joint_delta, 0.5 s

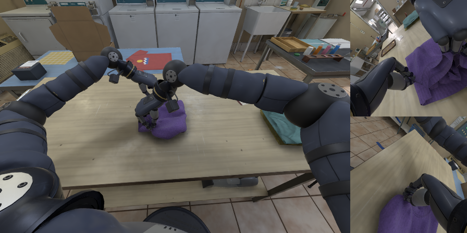R joints 95 -4 -92 82 112 -59 -32, 387 206 918, 2 -5 -100, -39 92 -5, 0, tips 15 40 125, 24 50 126, 6 52 127, -10 43 56, -22 42 51. L joints 63 62 -53 95 106 -70 -41, 537 268 916, 4 -9 -99, -39 91 -10, 0, tips 14 -41 125, 26 -47 125, 5 -51 125, -10 -43 56, -22 -42 51. Torso joints 597. Base. Head 18 48. Camera 125 25 1307, 64 21 -74, 31 -95 0

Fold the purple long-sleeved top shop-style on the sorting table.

R481500488502484514498500t503525490i496489495m499487493r500500500l501499501 Lt504475489i494510496m500510495r500500500l501501501 B500500500 E500500
